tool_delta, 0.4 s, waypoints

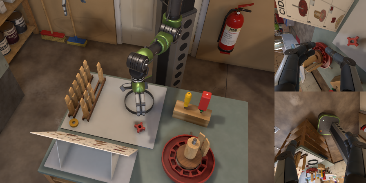R -395 1002 1430, 29 95 -11, 67 -12 73, 126, tips 0 -75 146, 12 74 147, -12 74 147. L 15 1014 654, 8 68 -73, -7 73 68, 26, tips 0 22 146, 12 -21 147, -12 -21 146. Base. Camera 1233, 0 80 60, 100 0 0

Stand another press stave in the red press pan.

R500500500i500500500 L581528475513520572501t500500500i500500500m500500500 B500500500
